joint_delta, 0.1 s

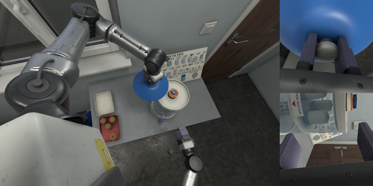R joints 5 19 -34 86 104 -42 -4, 416 -25 1077, 27 94 -19, 5 18 98, 94. L joints 64 62 -87 122 69 -79 -115, 399 287 1222, 0 0 -100, 6 -100 0, 31. Torso joints 697. Base. Head 60 69. Camera 188 48 1820, 18 31 -93, 87 -50 0

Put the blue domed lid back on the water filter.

L514417509436509479512490 B500500500 E499500
